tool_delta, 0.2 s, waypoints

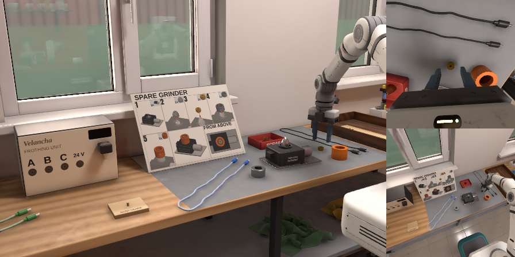R 515 471 1506, 0 100 0, 73 0 -68, 48. Base. Camera 525, 0 27 96, 100 2 0

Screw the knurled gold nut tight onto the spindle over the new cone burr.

R500500512500500499510 B500500500
